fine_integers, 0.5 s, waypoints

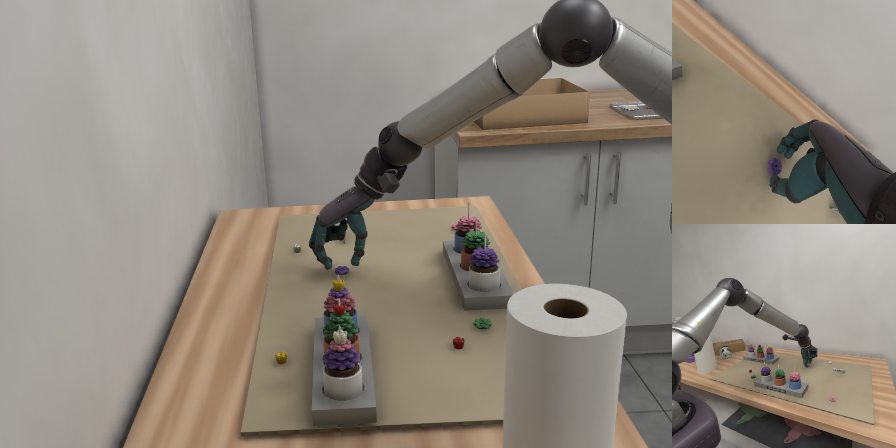R 719 -71 37, 0 0 -100, 100 7 0, 33, tips 15 23 124, 24 71 125, 6 71 125, -10 40 66, -21 39 60. Base. Camera 623 1150 575, 8 -93 -36, -100 -6 -5
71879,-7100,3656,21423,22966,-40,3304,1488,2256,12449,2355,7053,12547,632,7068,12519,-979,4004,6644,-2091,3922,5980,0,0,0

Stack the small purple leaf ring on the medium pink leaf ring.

71879,-7142,2373,21416,22957,-42,674,1493,2625,12454,2361,6475,12557,631,6057,12522,-982,4004,6647,-2065,3924,5991,-21,0,0
